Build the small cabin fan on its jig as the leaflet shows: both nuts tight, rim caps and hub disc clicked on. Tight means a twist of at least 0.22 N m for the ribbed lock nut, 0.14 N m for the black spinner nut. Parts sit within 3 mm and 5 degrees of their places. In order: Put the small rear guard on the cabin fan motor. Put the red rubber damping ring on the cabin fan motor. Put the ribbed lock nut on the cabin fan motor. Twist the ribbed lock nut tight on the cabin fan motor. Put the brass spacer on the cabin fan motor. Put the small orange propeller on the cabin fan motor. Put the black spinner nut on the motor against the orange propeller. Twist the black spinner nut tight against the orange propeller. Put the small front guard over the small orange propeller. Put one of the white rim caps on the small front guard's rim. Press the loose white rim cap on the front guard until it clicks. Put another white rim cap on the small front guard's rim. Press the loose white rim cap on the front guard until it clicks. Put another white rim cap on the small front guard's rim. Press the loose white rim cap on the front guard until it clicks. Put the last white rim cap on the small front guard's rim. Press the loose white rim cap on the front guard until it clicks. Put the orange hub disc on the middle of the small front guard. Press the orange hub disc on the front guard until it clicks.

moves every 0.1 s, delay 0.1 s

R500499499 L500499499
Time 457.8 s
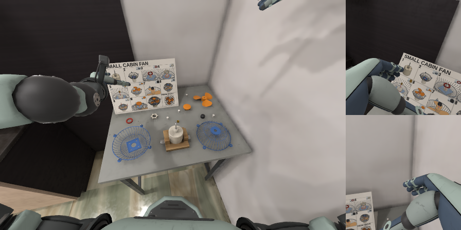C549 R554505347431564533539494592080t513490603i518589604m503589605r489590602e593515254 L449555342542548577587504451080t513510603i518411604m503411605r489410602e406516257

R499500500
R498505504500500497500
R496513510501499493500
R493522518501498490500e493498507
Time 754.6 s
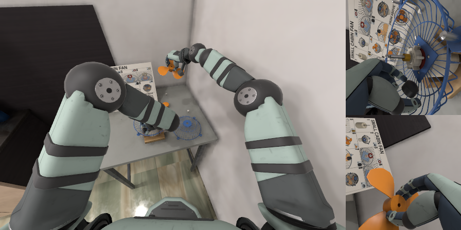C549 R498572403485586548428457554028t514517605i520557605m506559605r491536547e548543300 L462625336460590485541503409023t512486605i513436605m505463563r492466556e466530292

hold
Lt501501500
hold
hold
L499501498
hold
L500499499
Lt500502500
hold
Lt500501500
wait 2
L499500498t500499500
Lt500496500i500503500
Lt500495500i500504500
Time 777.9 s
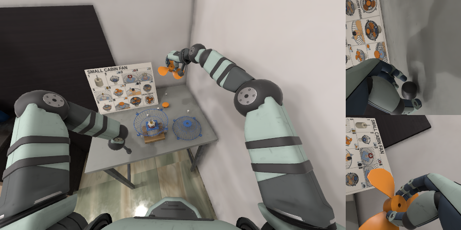C549 R498573403485586548428457554028t514517604i520557605m505559605r491536547e548543300 L414649339435576508488500401025t512487604i513435605m506463562r492466555e419551300

hold
Lt500498500i499501500
Lt500495500i499505500
Rt500512498 Li500505500
Lt500495500i500505500
Lt500496500i500505500
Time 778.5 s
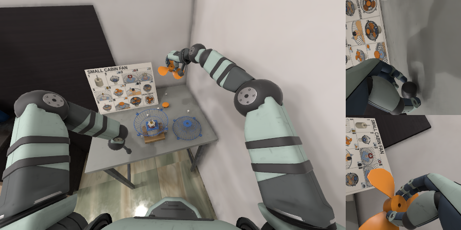C549 R498573403485586548428457554028t514517604i520557605m505559605r491536547e548543300 L414649339435576508488500401019t513483604i512439605m506463562r492466555e419551300

Lt500496500
Lt500496500i500505500
Lt500496500i500505500
Lt500498499i501503499
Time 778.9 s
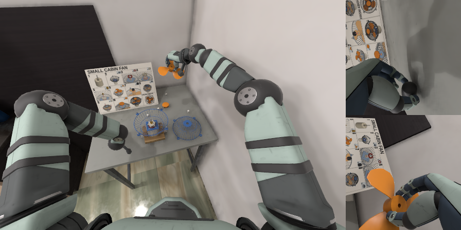C549 R498573403485586548428457554028t513517604i520557605m505559605r491536547e548543300 L414649339435576508488500401014t513480605i512442605m506463562r492466555e419551300

Lt500493498i501507498m500500498r500500498
Lt501489497i502511497m500500497
Lr500500497
Lt501489498m500500497
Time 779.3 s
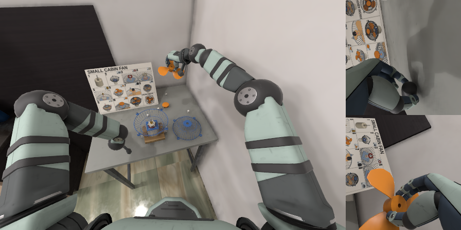C549 R498573403485586548428457554028t513517604i520557605m505559605r491536547e549543300 L414649339435576508488500401013t512479604i513443605m506463561r492466554e419551300

Lm500500497r500500498
Lr500500498
Lm500500497r500500498
hold
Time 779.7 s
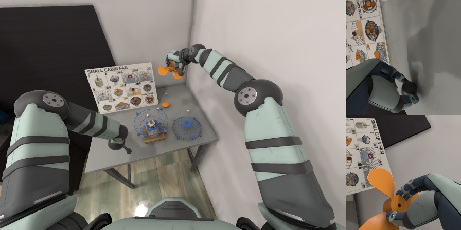C549 R498573403485586548428457554028t513517604i520557605m505559605r491536547e548543300 L414649339435576508488500401012t513479604i513444605m506463557r492466551e419551300

Li501511497m500500498r500500498
Lm500500498r500500498
hold
hold
L499494499499499496500m500499499r500499499
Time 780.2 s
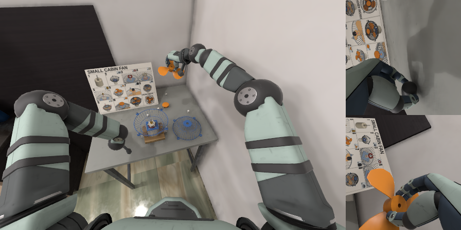C549 R498573403485586548428457554028t513517604i520557605m505559605r491536547e549543300 L414649339435576508488500401012t513479604i512444605m506463554r492466549e419551300

L498490499498499490500
L496490498497499482500e452486465
L494493498495499476500e442493455
L494494499495500472500r500499499
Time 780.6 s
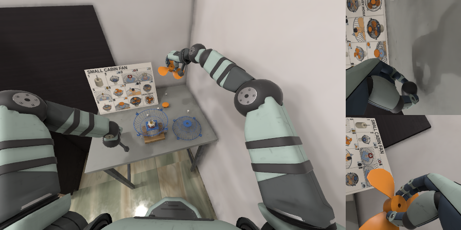C549 R498573403485586548428457554028t513517604i520557605m505559605r491536547e548543300 L414647339447584505489499401013t513479604i512444605m506462553r492465548e408546292

L496495501495500471500
L496496501495500472500
L496496501495500472500
L495498500495500472500
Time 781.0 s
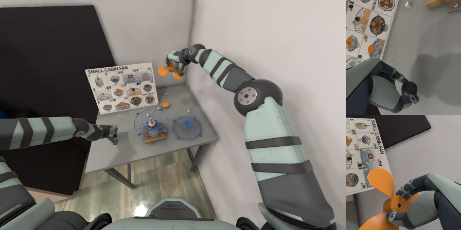C549 R499573403485586548428457554028t513517604i520557605m505559605r491536547e549543300 L414646340485599498487496401013t513479604i512444605m506462553r492464547e389548273

L494501499494500472500
L495504499494500472500
L497504500495500472500
L498505500495500472500
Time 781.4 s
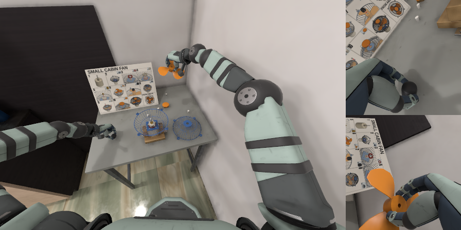C549 R499573403485586548428457554028t513517604i520557605m505559605r491536547e549543300 L413646340526596490485494401013t513479604i512444605m506462553r492464547e381557265

L498505500495500471500
L499505500494500471500
L499504499495500473500
L500502498497500483500
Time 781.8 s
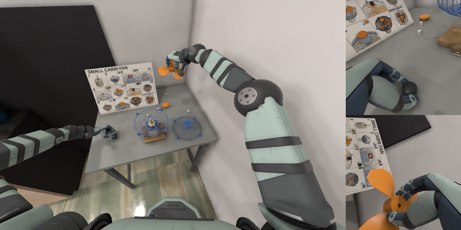C549 R499573403485586548428457554028t513517604i520557605m505559605r491536547e549543300 L412647340563576484482493402013t513479604i512444605m506462553r492464547e380568266

hold
hold
hold
hold
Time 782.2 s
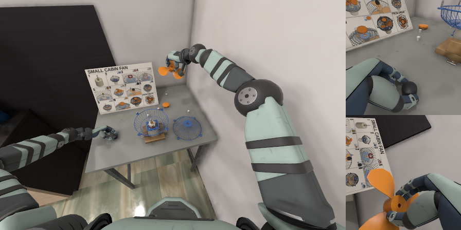C549 R499573403485586548428457554028t513517604i520557605m505559605r491536547e549543300 L412648340573565481481493402013t513479604i512444605m506462553r492464547e380573267

L501500499
L501501499
L501501499
L501501498
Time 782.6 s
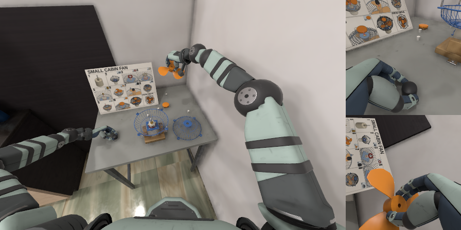C549 R499573403485586548428457554028t513517604i520557605m505559605r491536547e549543300 L412648340573565482481493402013t513479604i512444605m506462553r492464547e380573267

L501501498
hold
L500500499
L500501499
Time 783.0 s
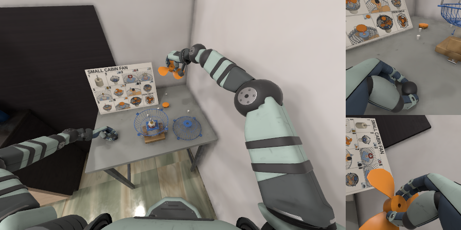C549 R499573403485586548428457554028t513517604i520557605m505559605r491536547e549543300 L412649340573566482481493402013t513479604i512444605m506462553r492464547e380574268

L501501499
L501499499
hold
hold
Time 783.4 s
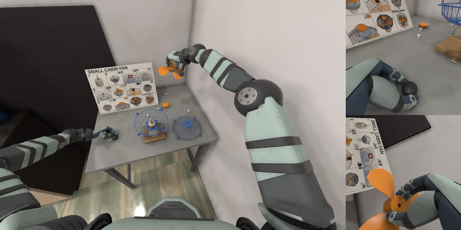C549 R499573403485586548428457554028t513517604i520557605m505559605r491536547e549543300 L412649340573566482481493402013t513479604i512444605m506462553r492464547e381574268

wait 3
Lt502489498i502509498r500499500
Lt501495499i501504499
Lt499500500i499500500r500501500
Lt499501500i499500500r500501500
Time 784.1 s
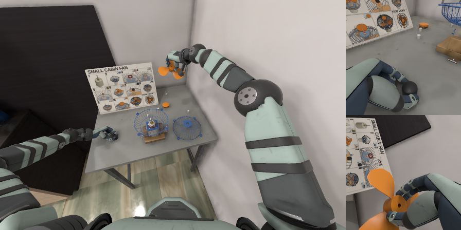C549 R499573403485586548428457554028t513517604i520557605m505559605r491536547e549543300 L412649340573566482481493402013t513479605i513443605m506462553r492464547e381574268

Li500499500
Lt500501500
Lt500501500i500498500
Lt500505500i500495500m500500501r500500501
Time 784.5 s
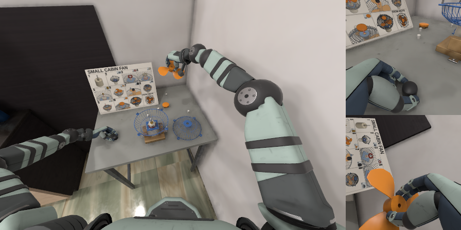C549 R499573403485586548428457554028t513517604i520557605m505559605r491536547e549543300 L412649340573566482481493402016t512481605i513442605m506462553r492465547e381574268

Lt500508500i500492500m500501504r500501504
Lt500506500m500502506r500501506
Li500495500m500501506r500501506
Li500497500m500500505r500500505
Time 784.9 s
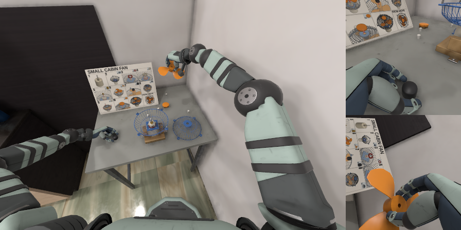C549 R499573403485586548428457554028t513517604i520557605m505559605r491536547e549543300 L412649340573566482481493402025t512487605i513435605m506464558r492466551e381574268

Li500499500r500500503
L501494499
L501487498m499500501
L501482498
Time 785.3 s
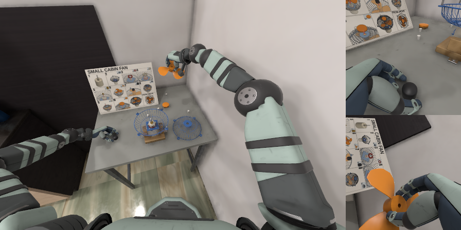C549 R499573403485586548428457554028t513517604i520557605m505559605r491536547e549543300 L412648340573566482481493402027t512488605i513433605m506463561r492466555e381574268

L501479499
L500483499
hold
hold
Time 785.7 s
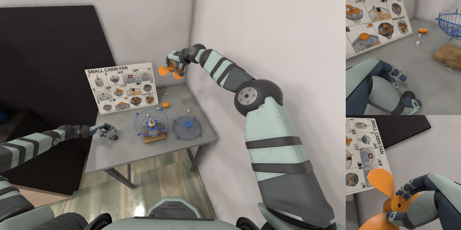C549 R499573403485586548428457554028t513517604i520557605m505559605r491536547e549543300 L412641340573565482481494402027t512488605i513433605m505464562r492466555e379570265

R500500497
R495505489497499499500
R490510479493498497500
R484516470489497495500
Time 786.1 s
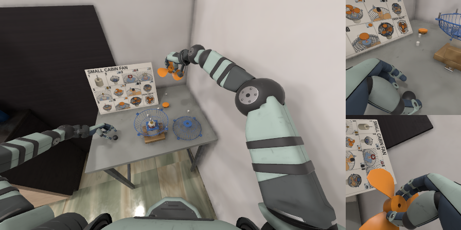C549 R497575400485588545427460555028t513517604i520557605m505559605r491536547e549542300 L412642340573565482481493402027t512488605i513433605m505464562r492466555e379570265

R480520464486497494500 L501498498
R477523461485496494500
R477524461485496494500t501514497
R477524461484496494500t501513497m501495499
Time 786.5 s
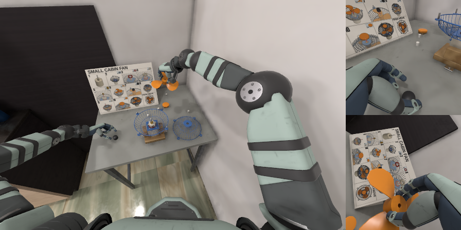C549 R488584386491596526421477557028t513517604i520557605m505559605r491536547e546536297 L412641340573565482481493402027t512488605i513433605m505464562r492466555e379570265

R477523461484496494500
R477524459486495495500
R479523458488495495500
R484521458492495497500
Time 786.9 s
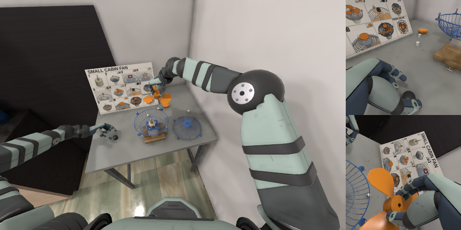C549 R477596366499600503416498554028t513517604i520557605m505559606r491536547e539534294 L412641340573565482481493402027t512488605i513433605m505464562r492466555e379570265

R487519458497495499500
R491518463500496500500i499493498m500494498
R492516469500497500500
R493514477
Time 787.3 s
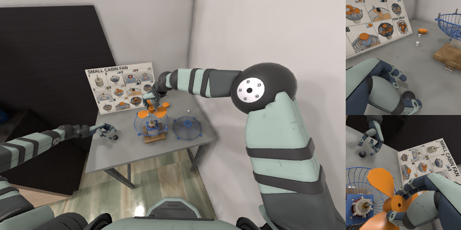C549 R472603353500600500413500549028t513517604i520557605m505559605r491536547e539530291 L412641340573565482481493402027t512488605i513433605m505464562r492466555e379570265

R494511484
R497506492
R500501497
hold
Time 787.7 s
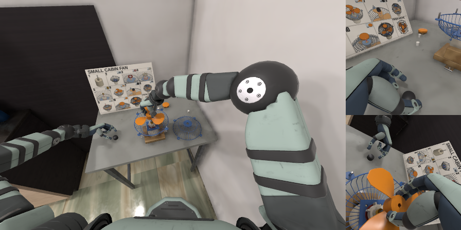C549 R470607347500600500413500549028t513517604i520557605m505559605r491536547e538529290 L412641340573565482481493402027t512488605i513433605m505464562r492466555e379570265

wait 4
R502499500
hold
hold
hold
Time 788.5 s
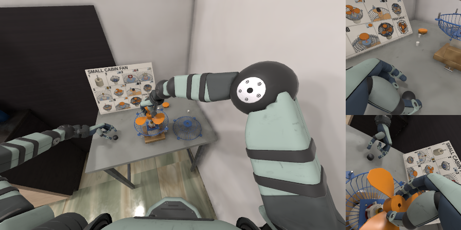C549 R470607347500600500413500549028t513517604i520557605m505559605r491536547e538529290 L412641340573565482481493402027t512488605i513433605m505464562r492466555e379570265

R500503500
R500507501501500500500
hold
hold
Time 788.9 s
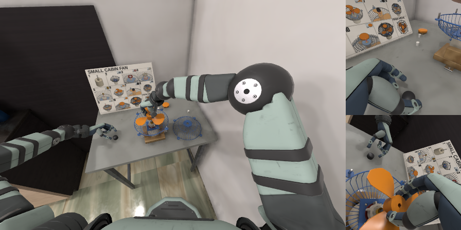C549 R470609348500600500413500549028t513517604i520557605m505559605r491536547e537530291 L412641340573565482481493402027t512488605i513433605m505464562r492466555e379570265

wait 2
R501500499
R501502499
R501504499
R501504499
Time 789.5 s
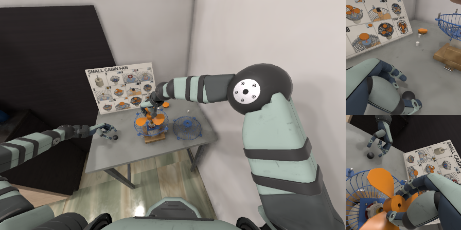C549 R470610348500600501413500549028t513517604i520557605m505559605r491536547e537530291 L412641340573565482481493402027t512488605i513433605m505464562r492466555e379570265

R501504499t502513497
R501506499t502515497m499494498
R500505499t502513498
R500504499m500495499
